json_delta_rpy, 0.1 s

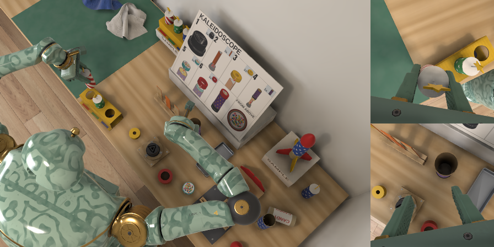R 457 -204 206, 33 13 -93, 34 -94 -1, 59. L 507 248 155, 21 -34 -92, -86 -51 -1, 37. Base. Camera 63 -419 1416, 32 17 -93, 45 -89 -1

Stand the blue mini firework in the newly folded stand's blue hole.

{"right": {"position": {"x": 11.0, "y": -21.2, "z": 4.6}, "rotation": {"roll": 0.0, "pitch": 0.0, "yaw": -1.7}}, "left": {"position": {"x": -13.9, "y": 9.2, "z": -0.8}, "rotation": {"roll": 0.1, "pitch": -0.4, "yaw": -1.8}, "grip": 0.30}}
